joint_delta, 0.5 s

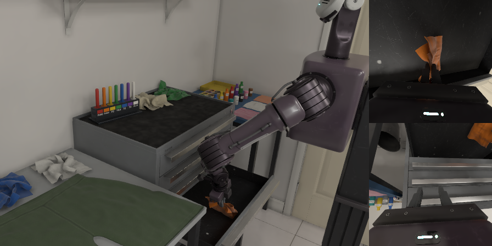R joints -59 44 18 136 -10 -26 46, 378 -294 897, 75 13 -65, -17 99 0, 40. L joints 48 24 -101 76 -35 -14 -51, 371 0 651, 0 -37 -93, -1 -93 37, 4. Torso joints 764. Base. Camera -105 1159 1545, 48 -79 -39, -84 -54 7

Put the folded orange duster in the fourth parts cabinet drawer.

L472529493461564576440496 B500500500
